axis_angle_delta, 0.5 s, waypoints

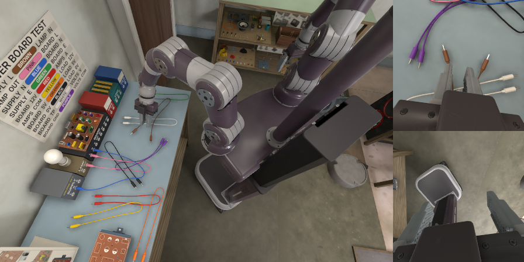R 189 -354 225, 0 0 -100, -35 -94 0, 94. L 369 373 92, -26 39 -88, 84 55 0, 23. Base. Camera -104 428 872, 35 -27 -90, -56 -82 4

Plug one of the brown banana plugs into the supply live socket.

right position: 0.0 0.0 0.0
left position: -3.1 0.6 -3.3; rotation: 0.06 0.07 1.00 25.3; gripper: 2.3
base: 0.0 0.0 0.0
